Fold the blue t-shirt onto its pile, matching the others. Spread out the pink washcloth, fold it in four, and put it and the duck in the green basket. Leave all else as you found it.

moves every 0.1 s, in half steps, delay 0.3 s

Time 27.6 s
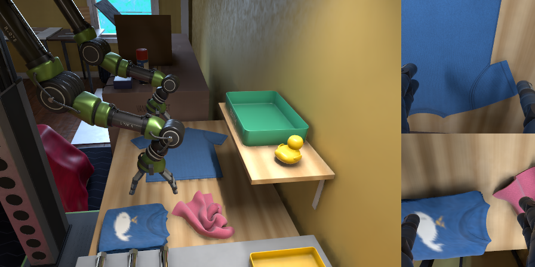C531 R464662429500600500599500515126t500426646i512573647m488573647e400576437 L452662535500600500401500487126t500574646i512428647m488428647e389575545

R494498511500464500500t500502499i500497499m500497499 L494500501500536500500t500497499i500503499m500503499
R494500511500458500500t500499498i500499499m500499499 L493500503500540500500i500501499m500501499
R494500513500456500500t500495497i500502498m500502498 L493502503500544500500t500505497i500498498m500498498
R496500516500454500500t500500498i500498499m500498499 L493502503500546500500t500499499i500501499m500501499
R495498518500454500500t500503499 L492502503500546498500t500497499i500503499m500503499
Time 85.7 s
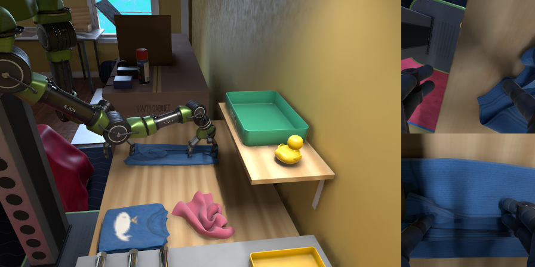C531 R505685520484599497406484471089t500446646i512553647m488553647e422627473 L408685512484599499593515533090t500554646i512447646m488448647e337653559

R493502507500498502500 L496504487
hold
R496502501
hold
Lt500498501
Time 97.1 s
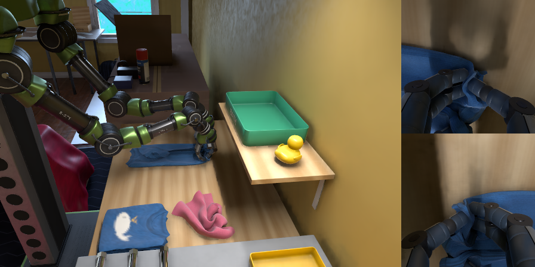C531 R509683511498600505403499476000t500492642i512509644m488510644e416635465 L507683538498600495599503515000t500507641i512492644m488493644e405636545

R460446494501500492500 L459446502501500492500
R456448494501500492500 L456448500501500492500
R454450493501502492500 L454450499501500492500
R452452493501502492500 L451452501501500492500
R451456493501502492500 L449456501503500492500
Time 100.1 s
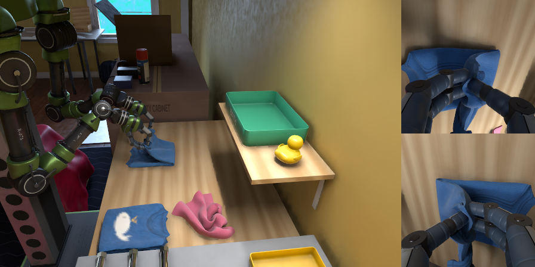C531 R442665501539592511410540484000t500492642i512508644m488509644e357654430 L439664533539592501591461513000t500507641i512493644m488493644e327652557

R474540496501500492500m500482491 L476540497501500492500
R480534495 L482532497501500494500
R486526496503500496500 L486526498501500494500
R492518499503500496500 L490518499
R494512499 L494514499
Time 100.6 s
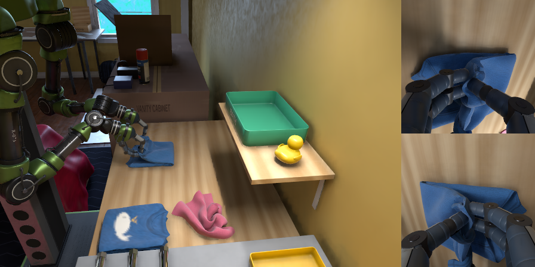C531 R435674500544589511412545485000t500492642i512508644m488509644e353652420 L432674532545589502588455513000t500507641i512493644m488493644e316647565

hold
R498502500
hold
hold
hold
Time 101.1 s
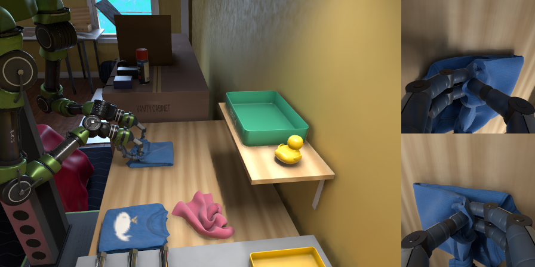C531 R434677500546588512413547485000t500492642i512508644m488509644e352651417 L431677532547588502587453513000t500507641i512493644m488493644e313646567

hold
hold
hold
L500498500
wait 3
R500504500497500506500 L500504500499500506500
R498508500496500512500 L498508498498500512500
R498510500497500518500 L498512498498500516500
R498512500497500518500 L498512498497500518500
R500510500497500518500 L498512498497500520500
R498510500497500520500t500521488i500483492m500483492 L498510498497502520500t500480489i500517492m500516492
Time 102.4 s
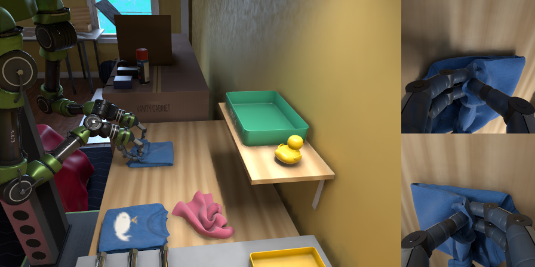C531 R434678500543590511412544485000t500492642i512508644m488509644e352651418 L431678532544590502589456513000t500507641i512493644m488493644e314646566

R496506499497500522500t500519490i500484493m500485493 L496504497497502522500t500484492i500514494m500512494
R492500499497500524500t500518491i500485494m500486494 L494498499497502524500t500486493i500512494m500511495
R492494499497498524500t500512495i500490496m500490496 L492494497496500526500t500491496i500508496m500507497
R492492499496498526500t500499501i500501500m500501500 L492494499498500526500t500502501i500498500m500497501
R492494497496500526500t500490503i500508501m500508502 L490494499498500526500t500511503i500490502m500490502
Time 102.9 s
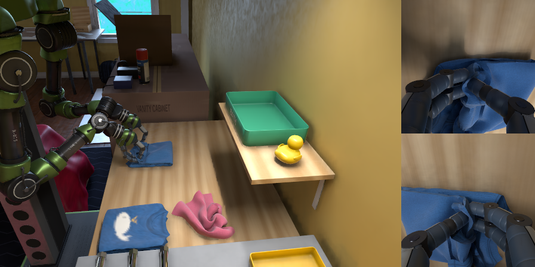C531 R433681500529595509406530484000t500492642i512509644m488509644e353653423 L431681532530595499594470513000t500507642i512493645m488493644e318649562

R492494497496500526500t500489503i500509501m500509502 L490494499496500526500t500511504m500490502
R492496497496500526500t500486503i500511502m500511502 L494494499497500524500t500515503i500488501m500488501
R494496499497500524500t500493501i500506501m500506501 L496496499497500524500t500507502i500494501m500494501
R496496499497500524500t500495500i500505500m500505500 L498498500497500524500t500505500i500495500m500495500
R498496500497498522500t500497500i500503500m500503500 L498496500497500522500t500503499i500496500m500496500
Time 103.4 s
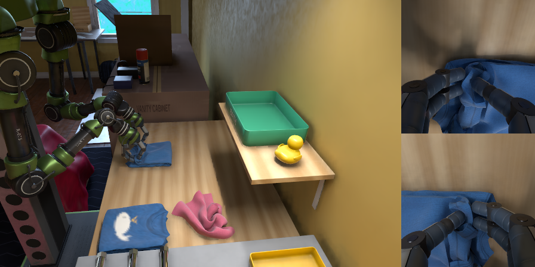C531 R431680500510599506402511483012t500485644i512515646m488515646e356654430 L428680531511599497598489514012t500515644i512486646m488486646e327652557

R498496500497500522500t500497500i500503500m500503500 L498496500497502522500t500503500i500496500
R498498500497500522500 L496496499497502522500t500502500
R496498499497500522500 L494498499497500522500
R492500499497498522500t500499500i500501500m500501500 L492500499497500522500
R484502498498498516500 L484502498498500516500
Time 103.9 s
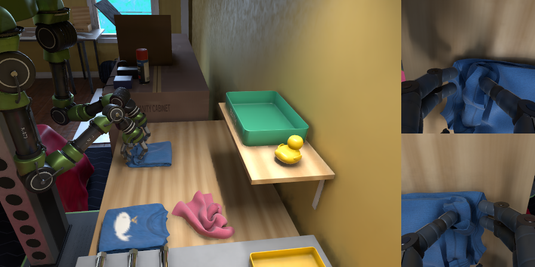C531 R430679500492600504402493482029t500476645i512522647m488522647e361655437 L427679531494600494599507513030t500524645i512477646m488477646e336654552

R479502495499500510500 L478502497499500510500
R473502494 L472502496501500506500
R470500496499500504500 L470502496
R470502496 L471502494499500504500
R472502496499500504500 L472502496
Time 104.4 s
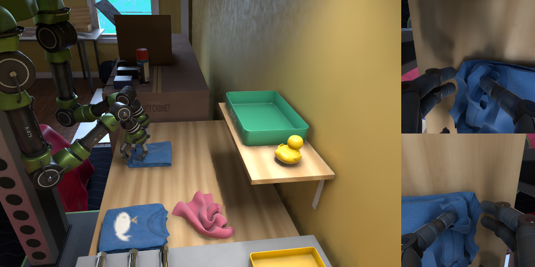C531 R428680499478598502404479482032t500475646i512524647m488524647e365655440 L425679531480598492597521513032t500525646i512476647m488476646e341654551

R472504496 L472502496
R470502496 L472502496500500502500
R470502496 L470502496
R470502496 L470504496
R470504496 L470504496
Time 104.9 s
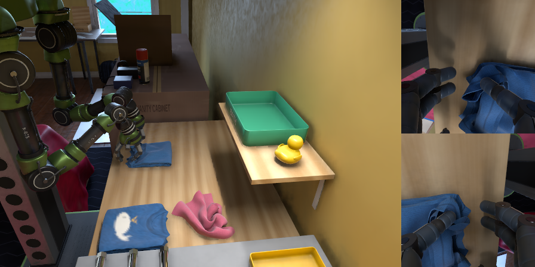C531 R421680498476597502404476483032t500475646i512524647m488524647e362655437 L419680530477597492596524513032t500525646i512476647m488476646e337654552

R472502496 L472502496
R476494497501500496500 L476494497501500496500
R480486497501500492500 L480486497501500492500
R484482498501500490500 L484480496501500490500
R488478498501500490500 L486478498502500488500t500501500m500499500
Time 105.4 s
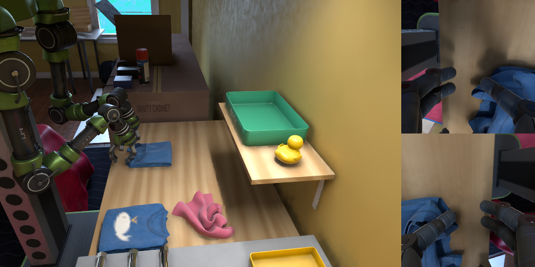C531 R415681498476597502404476483032t500475646i512524647m488524647e359654433 L413681529477597492596524513032t500525646i512476647m488476646e331653554

R494478499501500490500 L494478499501500490500
R502476498501500490500t500499500i500501500m500501500 L502476500501500490500i500499500
R508474501501500490500 L510474499501500490500
R512474502501500490500 L512474500501500490500
R512474502501500490500 L512474500501500490500
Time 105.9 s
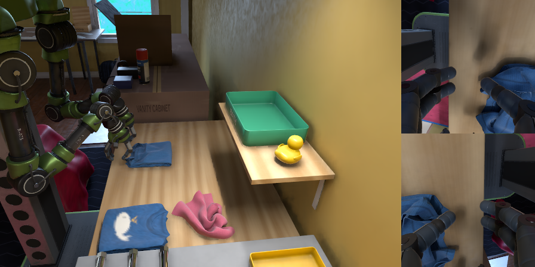C531 R412677497482598503403483482032t500475646i512524647m488524647e357654430 L410677529484598493598517513033t500525646i512476647m488476646e326652557

R510474501501500492500 L510474501501500492500
R506482501 L506482501501500494500
hold
hold
hold
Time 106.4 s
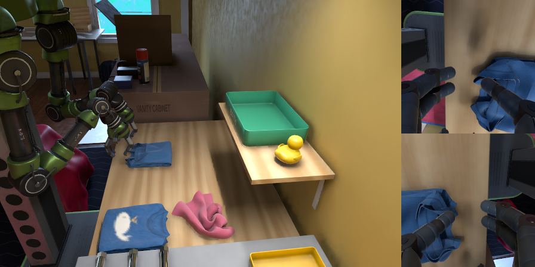C531 R415672497490599504402490482034t500474646i512525647m488525647e358654431 L412671529491599494599510513033t500526646i512475647m488475646e327652557

R503498505 L502498502
R507496509500500502500 L503498507
R517494521501500504500 L508496511
R524492530501498508500 L514496518500500498500
R535492539503498510500 L521494525498500498500
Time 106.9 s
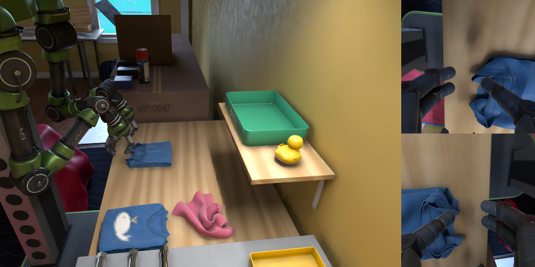C531 R416671498490599504402491482034t500474646i512525647m488525647e358654432 L413670529492600494599509513033t500526646i512475647m488475646e328652557

R542492544502498512500 L528492530498500498500t500501500m500499500
R550496546502498512500 L537490536499500496500
R552502544502498512500t500501500i500499500m500499500 L547490537
R553512540504498513500 L553490536499500496500
R547522535504498513500 L558492533499500496500
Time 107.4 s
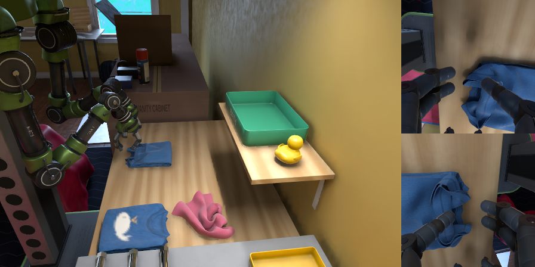C531 R422669506483598505403484481034t500474646i512525647m488525647e366655441 L418669534493600493599508513034t500526646i512475647m488475646e329652554

R537532525503498508500 L561492527499500494500
R526538516501498504500 L561494523i500499500
R511532508 L562496517499500496500
R502522502 L563498513499500496500
R488514498 L566500507499500494500
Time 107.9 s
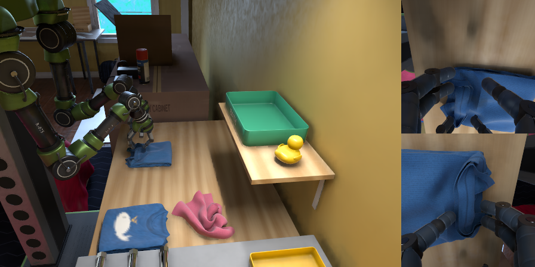C531 R433674514474596506405475479032t500475646i512524647m488524647e376653452 L431668542496600492599505513035t500527646i512475647m488475647e339654550

R477510495 L566502503
R469510493 L567504498499498494500
R467510493 L564508493
R470508496 L556512490499500496500
R474508496 L546514486
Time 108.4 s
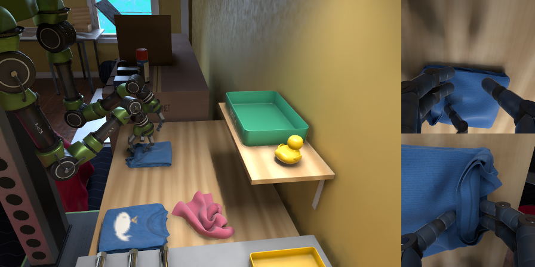C531 R432678514473596506405475479032t500475646i512524647m488524647e375654450 L446668544499600491599502513035t500527646i512474647m488475647e352655549

R476508497 L533514484
R478508497 L523512483
R477508495 L512510486
R473508494 L505508491
R470508496 L501504494
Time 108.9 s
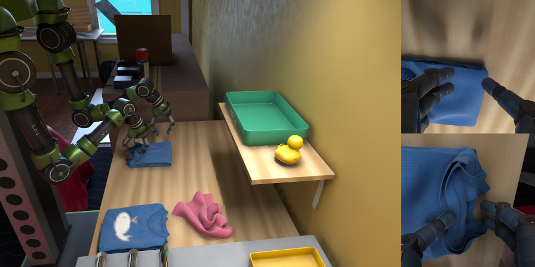C531 R426680513474596506405476479032t500475646i512524647m488524647e371654447 L457671542501600490599500513035t500527646i512474647m488475647e361654548

R472508496
R480506497
hold
hold
hold
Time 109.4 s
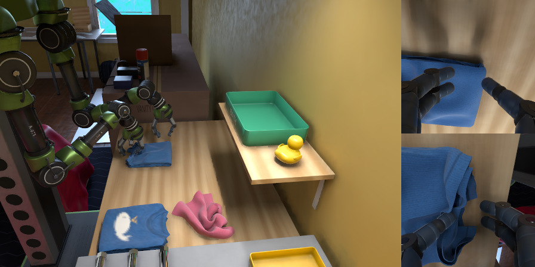C531 R420682512474596506405475479032t500475646i512524647m488524647e367655443 L458672540501600490599500513035t500527646i512474647m488475647e362654548

hold
hold
hold
hold
hold
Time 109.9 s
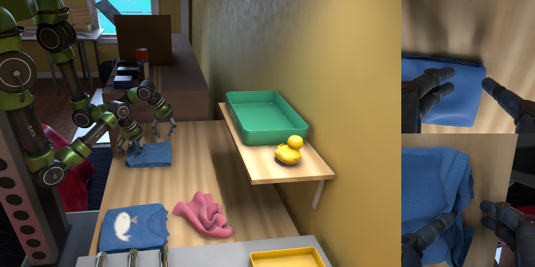C531 R420683512474596506405475479032t500475646i512524647m488524647e367655443 L458672540501600490599500513035t500527646i512474647m488475647e362654548

hold
hold
hold
hold
hold
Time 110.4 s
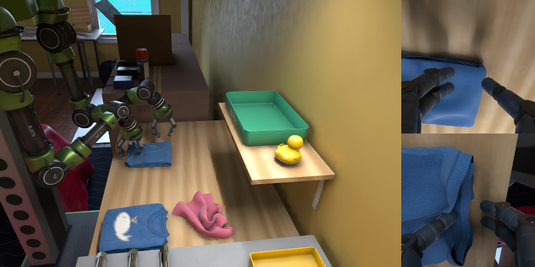C531 R420683512474596506405475479032t500475646i512524647m488524647e367655443 L458672540501600490599500513035t500527646i512474647m488475647e362654548

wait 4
R488500496
R480500495
R472502496
R470500496
R470500496
R472500496
R472500496
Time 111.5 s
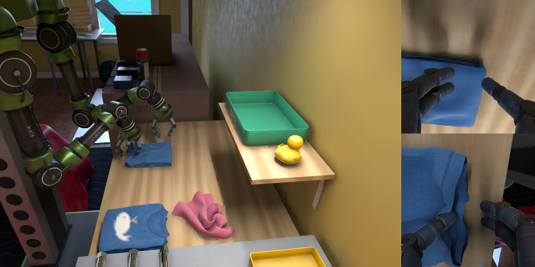C531 R417683512474596506405475479032t500475646i512524647m488524647e365655441 L458672540501600490599500513035t500527646i512474647m488475647e362654548

R474500496
R472500496
R475500494
R479494495
R482486495
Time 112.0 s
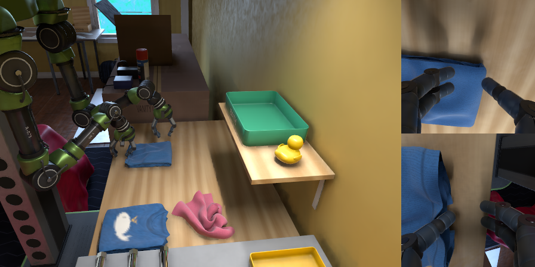C531 R411683511474596506405476479032t500475646i512524647m488524647e363655438 L458672540501600490599500513035t500527646i512474647m488475647e362654548

R486480496
R489478494
R497474492501500496500
R506472489499500492500
R512468488498500488500
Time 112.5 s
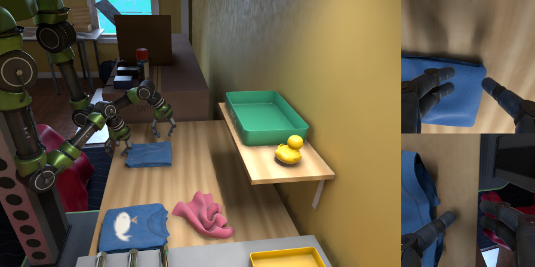C531 R407681510474596506405476479032t500475646i512524647m488524647e362655435 L458672540501600490599500513035t500527646i512474647m488475647e362654548

R514468486498500488500
R516468486498500488500
R514470486498500488500
R509480491
hold
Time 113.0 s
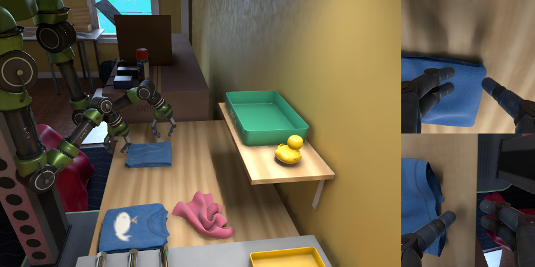C531 R408675508480598506404481479032t500475646i512524647m488524647e362655435 L458672540501600490599500513035t500527646i512474647m488475647e362654548

hold
R498498500
hold
R500498500500500498500
R505498497
R513496494i500501500m500501500
R528494490500500498500
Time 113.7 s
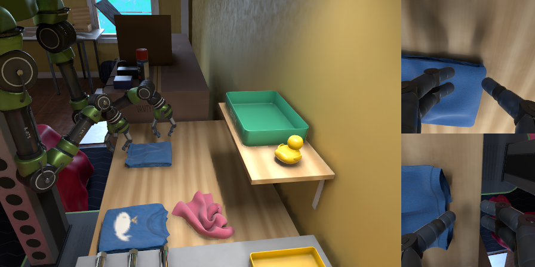C531 R411671506485599505403486479032t500475646i512524647m488524647e362655436 L458672540501600490599500513035t500527646i512474647m488475647e362654548

R544492486499500496500t500499500
R565490485499500494500
R583490484499500492500i500501500
R601492486499500490500
R613494490500500488500t500499500i500501500m500501500
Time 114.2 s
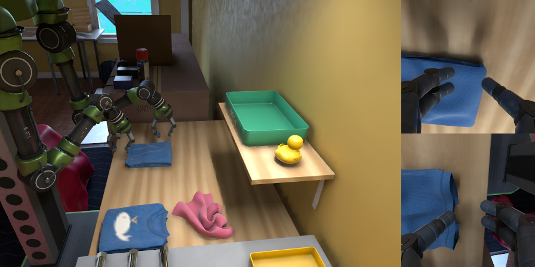C531 R415671505486599505403488479033t500475646i512524647m488525647e362655437 L458672540501600490599500513035t500527646i512474647m488475647e362654548

R620498495498500488500
R622502497498500488500
R613506500498500488500
R603508503499500490500
R582512504499500492500
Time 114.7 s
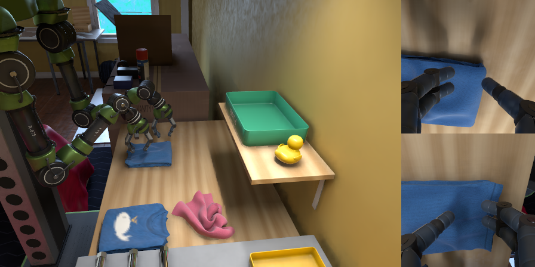C531 R438669502493600504402494479035t500473646i512525647m488525647e370654445 L458672540501600490599500513035t500527646i512474647m488475647e362654548

R564516505
R540516504
R524514503
hold
hold
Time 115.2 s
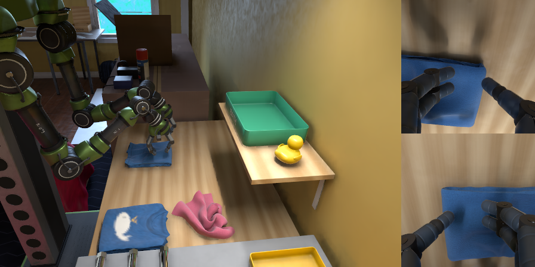C531 R460672503499600503402499479035t500473646i512526647m488526647e381653451 L458672540501600490599500513035t500527646i512474647m488475647e362654548

hold
hold
R500500500 L500500498
R502502500500502502500t500501500 L504502499500500502500
R506506501499502504500 L509506495501500504500
R510510501499502506500i500499500m500499500 L513512494503500507500t500499500i500501500
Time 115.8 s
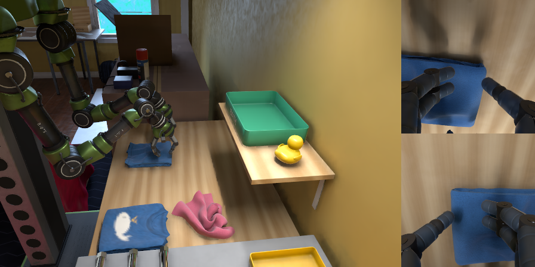C531 R463674503500600503402500479035t500473646i512526647m488526647e382652452 L458672540501600490599500513035t500527646i512474647m488475647e362654548

R516516502499502510500t500501500 L516518490503500510500t500495499i500503499m500503499
R518522503498502512500 L518524490502500512500t500498500i500502500m500502500
R516526504498502514500t500504499i500497499m500496499 L520528491504500515500t500495498i500504499m500504499
R514530504498502514500t500502500i500498500m500498500 L518532490504500515500t500500501i500501500m500501500
R510530501498502514500t500504499i500496499m500496499 L513534492504500515500t500497500i500502500m500501500
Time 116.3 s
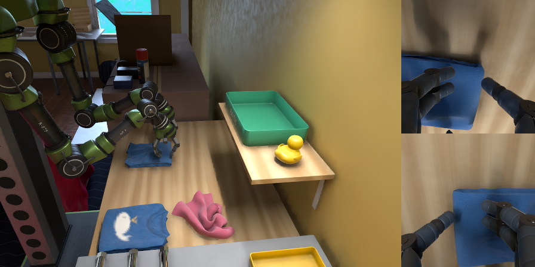C531 R465676503496600502402496480034t500474646i512525647m488525647e384652453 L460674539497600492599504513034t500526646i512475647m488475646e366653548

R506530501498502512500t500499500i500501500m500499500 L509534493504500513500t500502501i500499501m500499501
R502526500499502510500t500499500i500499500 L505530497503500508500t500501500i500500501m500500501
R500522500m500501500 L500524498
R500514500 L498518500500500502500
R498508500 L498510500
